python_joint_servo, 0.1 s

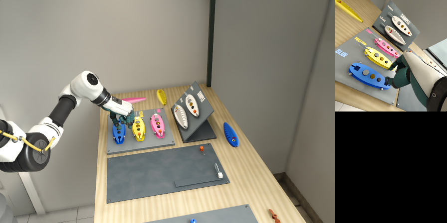R joints 19 7 77 -29 -85 73, 486 -384 58, -1 0 -100, 25 -97 0, 13, tips 15 28 124, 15 66 126, 7 44 73, -10 41 65, -22 40 58. Torso joints 430. Base. Camera -338 -632 646, 84 8 -53, 8 -100 -4
arm.servo_j([0.334, 0.125, 1.340, -0.502, -1.487, 1.280])
arm.gripper.move(0.013)
arm.move_thumb(0.015, 0.028, 0.124)
arm.move_index(0.015, 0.066, 0.126)
arm.move_middle(0.007, 0.044, 0.073)
arm.move_ring(-0.010, 0.041, 0.065)
arm.move_little(-0.022, 0.040, 0.058)
torso.move(0.430)
base.move(0.000, 0.000, 0.000)

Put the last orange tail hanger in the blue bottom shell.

arm.servo_j([0.306, 0.254, 1.351, -0.375, -1.463, 1.265])
arm.move_thumb(0.015, 0.027, 0.125)
arm.move_ring(-0.010, 0.041, 0.066)
arm.move_little(-0.021, 0.040, 0.058)
